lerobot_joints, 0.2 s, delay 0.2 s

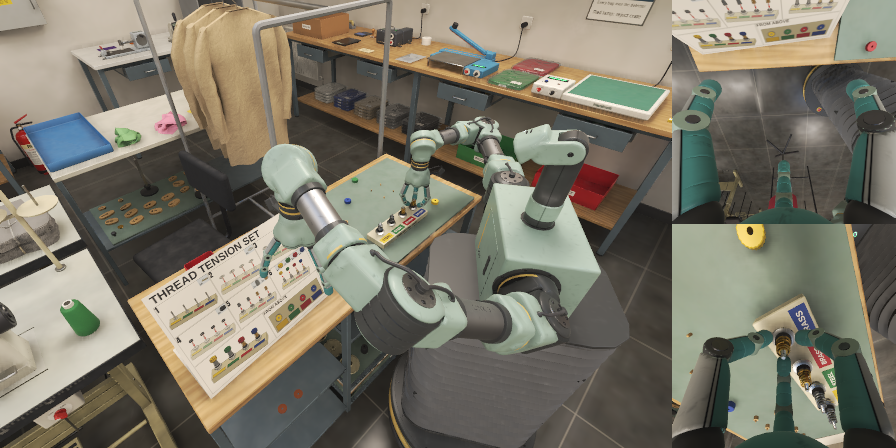R joints 91 89 -83 137 -124 117 100, 288 -395 874, 0 0 -100, 2 100 0, 31, tips 0 -24 146, 20 12 146, -21 12 146. L joints 129 32 -103 78 -109 133 -98, 503 214 1125, 0 0 -100, -9 -100 0, 142, tips 0 82 147, 71 -41 147, -71 -41 147. Torso joints 253. Base. Camera 306 666 1664, 20 -73 -66, -97 -24 -3
{"right_j1.pos": 91.0, "right_j2.pos": 88.6, "right_j3.pos": -83.1, "right_j4.pos": 136.6, "right_j5.pos": -123.6, "right_j6.pos": 117.2, "right_j7.pos": 100.2, "right_grip.pos": 22, "right_thumb_x.pos": 0.0, "right_thumb_y.pos": -23.5, "right_thumb_z.pos": 146.1, "right_index_x.pos": 20.1, "right_index_y.pos": 11.6, "right_index_z.pos": 146.3, "right_middle_x.pos": -20.6, "right_middle_y.pos": 11.8, "right_middle_z.pos": 146.4, "left_j1.pos": 128.7, "left_j2.pos": 32.4, "left_j3.pos": -102.5, "left_j4.pos": 78.1, "left_j5.pos": -109.0, "left_j6.pos": 133.0, "left_j7.pos": -98.1, "left_grip.pos": 100, "left_thumb_x.pos": 0.0, "left_thumb_y.pos": 82.0, "left_thumb_z.pos": 146.6, "left_index_x.pos": 71.1, "left_index_y.pos": -41.0, "left_index_z.pos": 146.5, "left_middle_x.pos": -71.1, "left_middle_y.pos": -41.0, "left_middle_z.pos": 146.5, "t1.pos": 252.9, "forward.pos": 0.0, "left.pos": 0.0, "turn_left.pos": 0.0}

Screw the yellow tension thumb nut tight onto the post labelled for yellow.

{"right_j1.pos": 92.6, "right_j2.pos": 88.4, "right_j3.pos": -81.5, "right_j4.pos": 136.2, "right_j5.pos": -123.1, "right_j6.pos": 120.5, "right_j7.pos": 98.4, "right_grip.pos": 28, "right_thumb_x.pos": 0.0, "right_thumb_y.pos": -28.0, "right_thumb_z.pos": 146.1, "right_index_x.pos": 24.4, "right_index_y.pos": 14.2, "right_index_z.pos": 146.3, "right_middle_x.pos": -24.3, "right_middle_y.pos": 13.6, "right_middle_z.pos": 146.4, "left_j1.pos": 128.7, "left_j2.pos": 32.4, "left_j3.pos": -102.5, "left_j4.pos": 78.1, "left_j5.pos": -108.9, "left_j6.pos": 133.0, "left_j7.pos": -98.1, "left_grip.pos": 100, "left_thumb_x.pos": 0.0, "left_thumb_y.pos": 82.0, "left_thumb_z.pos": 146.6, "left_index_x.pos": 71.1, "left_index_y.pos": -41.0, "left_index_z.pos": 146.5, "left_middle_x.pos": -71.1, "left_middle_y.pos": -41.0, "left_middle_z.pos": 146.5, "t1.pos": 252.9, "forward.pos": 0.0, "left.pos": 0.0, "turn_left.pos": 0.0}
